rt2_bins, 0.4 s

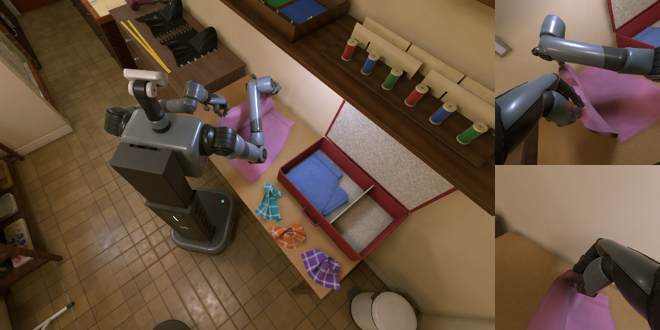R 605 -349 179, 17 20 -97, 78 -62 0, 0, tips 17 32 123, 24 48 124, 6 48 122, -14 43 56. L 328 -142 270, -9 -6 -99, -75 66 2, 0, tips 13 -43 122, 24 -54 124, 6 -45 63, -14 -42 57. Base. Camera -429 -411 1218, 46 8 -88, 18 -98 0

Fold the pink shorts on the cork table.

0 128 128 128 128 128 128 255 128 128 128 128 128 128 128 128 128 128 128 128 128 128 128 128 128 128 255 128 128 128 128 128 128 128 128 128 128 128 128 128 128 128
